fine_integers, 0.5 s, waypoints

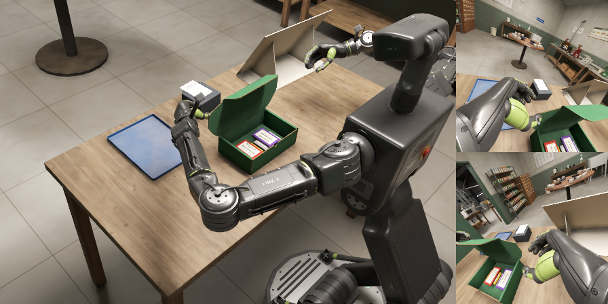R 473 -286 1036, 1 86 -52, 100 1 3, 34, tips 15 22 124, 21 71 125, 4 72 126, -12 72 122, -27 74 109. L 545 215 1036, 7 -86 -51, -100 -6 -4, 34, tips 15 -23 124, 21 -71 125, 4 -71 126, -12 -72 122, -28 -74 109. Base. Camera -286 970 1921, 49 -53 -69, -70 -71 5
47291,-28645,103562,-15795,-16235,-9247,3404,1489,2231,12437,2084,7087,12539,444,7183,12557,-1246,7183,12166,-2739,7410,10901,54475,21528,103618,16414,-15745,9741,3362,1517,-2258,12425,2121,-7102,12542,379,-7137,12577,-1207,-7167,12179,-2764,-7398,10903,0,0,0

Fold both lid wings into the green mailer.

47606,-28111,103566,-15834,-16253,-9183,3451,1491,2204,12368,2083,7102,12589,442,7176,12560,-1251,7234,12172,-2734,7404,10900,54795,22075,103352,16391,-15684,9746,3387,1529,-2225,12431,2126,-7120,12546,382,-7131,12581,-1210,-7161,12183,-2758,-7383,10902,-1092,-1390,1
